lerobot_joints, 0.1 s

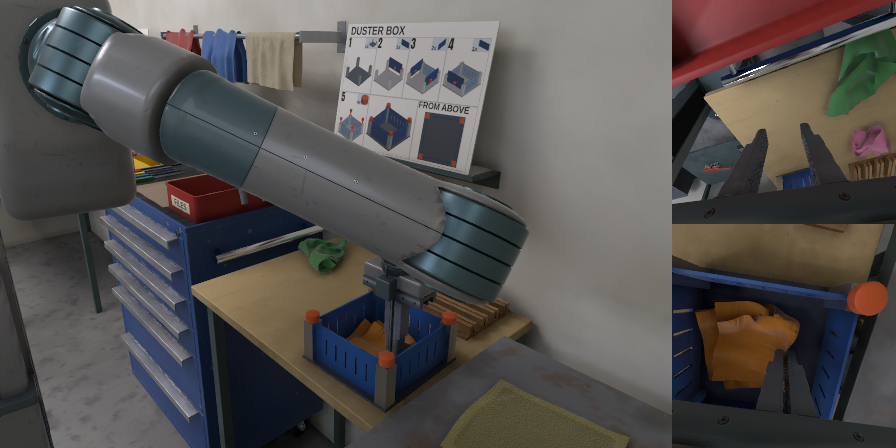R joints 59 51 -88 111 63 -77 53, 500 -280 888, 0 0 -100, 17 -99 0, 3. L joints 94 64 -115 119 -80 52 -48, 484 259 1041, -3 -42 -91, 100 -8 0, 45. Torso joints 877. Base. Camera -32 -847 1428, 54 77 -36, 82 -57 1
{"right_j1.pos": 58.5, "right_j2.pos": 51.3, "right_j3.pos": -87.7, "right_j4.pos": 111.2, "right_j5.pos": 62.8, "right_j6.pos": -76.8, "right_j7.pos": 53.2, "right_grip.pos": 3, "left_j1.pos": 94.1, "left_j2.pos": 64.0, "left_j3.pos": -114.7, "left_j4.pos": 119.1, "left_j5.pos": -80.0, "left_j6.pos": 52.2, "left_j7.pos": -48.0, "left_grip.pos": 35, "t1.pos": 876.7, "forward.pos": 0.0, "left.pos": 0.0, "turn_left.pos": 0.0}

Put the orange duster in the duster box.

{"right_j1.pos": 57.9, "right_j2.pos": 52.0, "right_j3.pos": -87.8, "right_j4.pos": 110.1, "right_j5.pos": 62.5, "right_j6.pos": -75.6, "right_j7.pos": 51.8, "right_grip.pos": 4, "left_j1.pos": 94.0, "left_j2.pos": 64.0, "left_j3.pos": -114.7, "left_j4.pos": 119.1, "left_j5.pos": -80.0, "left_j6.pos": 52.3, "left_j7.pos": -47.9, "left_grip.pos": 35, "t1.pos": 876.7, "forward.pos": -0.2, "left.pos": 0.1, "turn_left.pos": 0.0}
